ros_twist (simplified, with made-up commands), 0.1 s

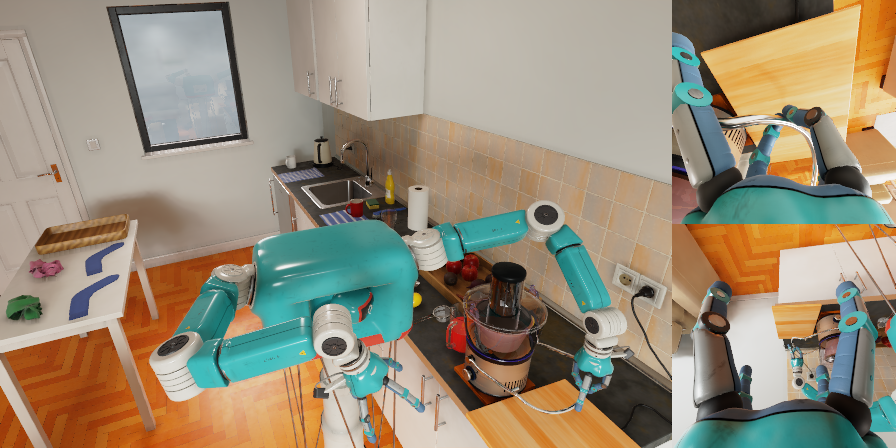R 433 -6 394, 1 43 -90, -70 65 31, 126, tips 0 -73 123, 72 0 123, 0 72 123, -72 0 123. L 359 586 152, 0 0 -100, 83 56 0, 0, tips 0 7 123, 96 0 109, 0 -6 124, -94 0 111. Base. Camera 976 -212 1046, -88 21 -43, 26 96 -6

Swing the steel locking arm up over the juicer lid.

right_twist: {linear: {x: 0.000, y: 0.000, z: 0.000}, angular: {x: 0.00, y: 0.00, z: 0.00}}
right_gripper: {position: 0.126}
right_thumb: {thumb_x: 0.000, thumb_y: 0.000, thumb_z: 0.000}
right_index: {index_x: 0.000, index_y: 0.000, index_z: 0.000}
right_middle: {middle_x: 0.000, middle_y: 0.000, middle_z: 0.000}
right_ring: {ring_x: 0.000, ring_y: 0.000, ring_z: 0.000}
left_twist: {linear: {x: -0.013, y: -0.002, z: 0.047}, angular: {x: 0.00, y: 0.00, z: 0.00}}
left_gripper: {position: 0.000}
left_thumb: {thumb_x: 0.000, thumb_y: -0.025, thumb_z: -0.030}
left_index: {index_x: 0.000, index_y: 0.000, index_z: 0.000}
left_middle: {middle_x: 0.000, middle_y: 0.072, middle_z: -0.047}
left_ring: {ring_x: 0.011, ring_y: 0.000, ring_z: 0.010}
cmd_vel: {linear: {x: 0.000, y: 0.000}, angular: {z: 0.00}}
